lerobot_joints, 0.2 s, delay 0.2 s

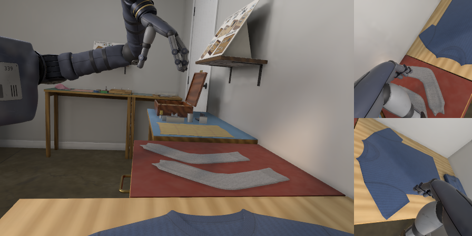R joints 83 64 -45 106 -107 98 -146, 519 -342 1051, 0 0 -100, 100 0 0, 96, tips 15 -12 123, 21 106 124, 4 106 125, -13 107 122, -28 104 102. L joints 106 28 -72 87 71 -97 56, 590 101 1097, 0 0 -100, -100 0 0, 96, tips 15 12 123, 21 -106 124, 4 -106 125, -13 -107 122, -28 -104 102. Torso joints 559. Base. Camera 855 -472 1067, -33 93 -17, 93 35 8
{"right_j1.pos": 82.6, "right_j2.pos": 63.5, "right_j3.pos": -45.2, "right_j4.pos": 106.5, "right_j5.pos": -106.6, "right_j6.pos": 98.3, "right_j7.pos": -145.6, "right_grip.pos": 100, "right_thumb_x.pos": 14.9, "right_thumb_y.pos": -12.0, "right_thumb_z.pos": 123.1, "right_index_x.pos": 21.1, "right_index_y.pos": 105.6, "right_index_z.pos": 124.2, "right_middle_x.pos": 3.9, "right_middle_y.pos": 106.3, "right_middle_z.pos": 125.3, "right_ring_x.pos": -12.5, "right_ring_y.pos": 106.7, "right_ring_z.pos": 121.6, "right_little_x.pos": -28.1, "right_little_y.pos": 104.4, "right_little_z.pos": 102.2, "left_j1.pos": 106.4, "left_j2.pos": 27.6, "left_j3.pos": -71.9, "left_j4.pos": 87.4, "left_j5.pos": 71.4, "left_j6.pos": -97.1, "left_j7.pos": 55.8, "left_grip.pos": 100, "left_thumb_x.pos": 15.1, "left_thumb_y.pos": 12.0, "left_thumb_z.pos": 123.1, "left_index_x.pos": 21.1, "left_index_y.pos": -105.6, "left_index_z.pos": 124.2, "left_middle_x.pos": 4.0, "left_middle_y.pos": -106.2, "left_middle_z.pos": 125.3, "left_ring_x.pos": -12.5, "left_ring_y.pos": -106.9, "left_ring_z.pos": 121.5, "left_little_x.pos": -28.1, "left_little_y.pos": -104.4, "left_little_z.pos": 102.2, "t1.pos": 559.2, "forward.pos": 0.0, "left.pos": 0.0, "turn_left.pos": 0.0}

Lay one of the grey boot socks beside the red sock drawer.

{"right_j1.pos": 82.8, "right_j2.pos": 63.2, "right_j3.pos": -45.4, "right_j4.pos": 106.3, "right_j5.pos": -106.8, "right_j6.pos": 98.4, "right_j7.pos": -145.6, "right_grip.pos": 100, "right_thumb_x.pos": 14.9, "right_thumb_y.pos": -12.0, "right_thumb_z.pos": 123.1, "right_index_x.pos": 21.1, "right_index_y.pos": 105.6, "right_index_z.pos": 124.3, "right_middle_x.pos": 3.9, "right_middle_y.pos": 106.3, "right_middle_z.pos": 125.3, "right_ring_x.pos": -12.6, "right_ring_y.pos": 106.7, "right_ring_z.pos": 121.6, "right_little_x.pos": -28.2, "right_little_y.pos": 104.3, "right_little_z.pos": 102.2, "left_j1.pos": 106.4, "left_j2.pos": 28.0, "left_j3.pos": -71.8, "left_j4.pos": 87.7, "left_j5.pos": 71.4, "left_j6.pos": -97.0, "left_j7.pos": 55.6, "left_grip.pos": 100, "left_thumb_x.pos": 15.1, "left_thumb_y.pos": 12.0, "left_thumb_z.pos": 123.1, "left_index_x.pos": 21.1, "left_index_y.pos": -105.6, "left_index_z.pos": 124.2, "left_middle_x.pos": 4.0, "left_middle_y.pos": -106.2, "left_middle_z.pos": 125.3, "left_ring_x.pos": -12.5, "left_ring_y.pos": -106.9, "left_ring_z.pos": 121.5, "left_little_x.pos": -28.1, "left_little_y.pos": -104.4, "left_little_z.pos": 102.2, "t1.pos": 559.2, "forward.pos": 60.6, "left.pos": 5.1, "turn_left.pos": 10.0}
